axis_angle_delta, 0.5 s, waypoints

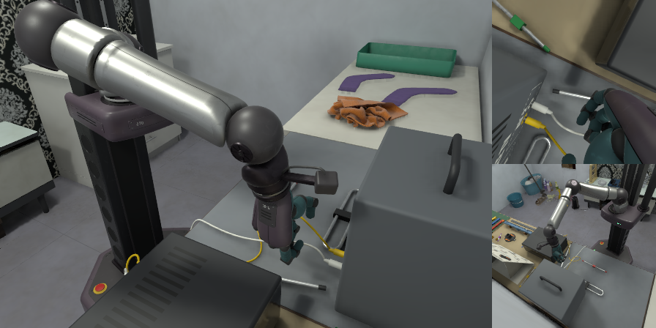R 657 -20 110, 4 81 -58, 7 -59 -81, 24, tips 16 20 107, 16 74 108, 7 43 74, -10 41 65, -21 40 59. Base. Camera 899 -424 522, -59 62 -52, 73 69 -2

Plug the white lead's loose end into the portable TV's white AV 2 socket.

position: -5.5 -0.4 5.8; rotation: 0.00 0.76 0.65 0.4; gripper: 2.5; thumb: 0.0 -0.1 -0.1; index: 0.0 0.0 0.0; middle: 0.0 0.0 0.0; ring: 0.0 0.0 0.0; little: 0.0 -0.1 0.1
base: 0.0 0.0 0.0
